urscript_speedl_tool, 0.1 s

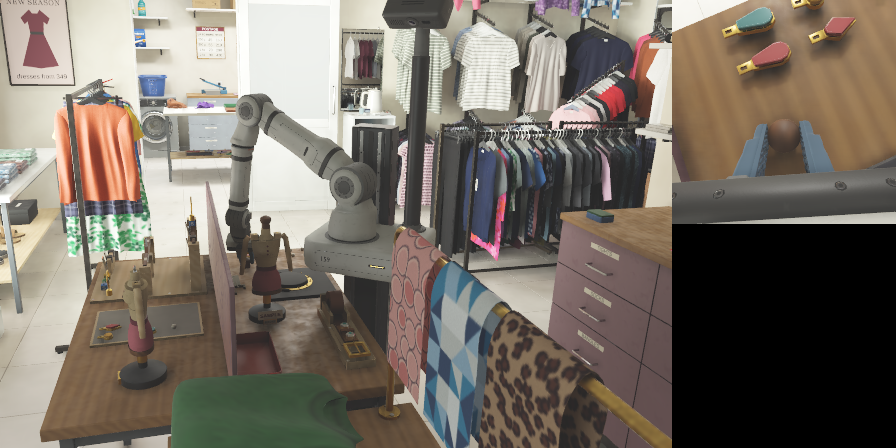R -312 754 2022, 4 87 50, 100 0 -8, 30. Base. Camera 786, 1 29 96, 100 -2 0

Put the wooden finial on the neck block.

speedl(in_tool([0.066, -0.001, -0.113, 0.00, 0.00, 0.00]), a=5)
rq_move(255)
set_base([0.000, 0.000, 0.00])
